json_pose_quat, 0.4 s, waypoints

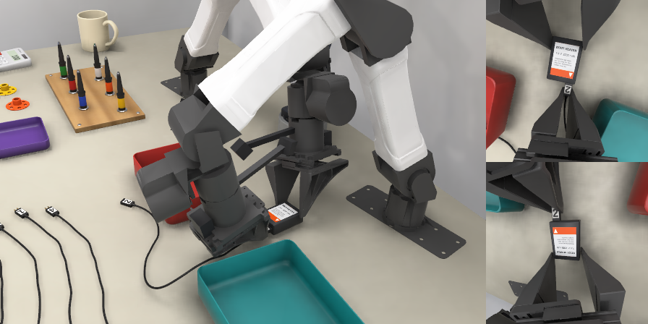R 207 181 21, 12 28 -95, 9 -96 -27, 47. L 282 192 16, -31 -5 -95, 7 100 -7, 11. Camera 728 663 557, -55 -64 -54, -77 64 3
{"right": {"position": [0.207, 0.181, 0.021], "rotation": [0.141, -0.987, -0.034, -0.067], "gripper": 0.047}, "left": {"position": [0.282, 0.192, 0.016], "rotation": [0.155, -0.038, -0.987, 0.030], "gripper": 0.011}}

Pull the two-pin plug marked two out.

{"right": {"position": [0.213, 0.179, 0.021], "rotation": [0.140, -0.987, -0.027, -0.070], "gripper": 0.044}, "left": {"position": [0.289, 0.189, 0.016], "rotation": [0.145, -0.040, -0.988, 0.032], "gripper": 0.007}}
